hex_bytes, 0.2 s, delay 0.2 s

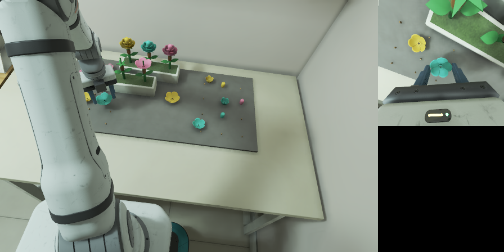R -249 674 536, 0 100 0, 90 0 45, 55. Base. Camera 738, 7 84 54, 100 -8 0

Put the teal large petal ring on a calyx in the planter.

8888D45EF7FF8077CC854800800800
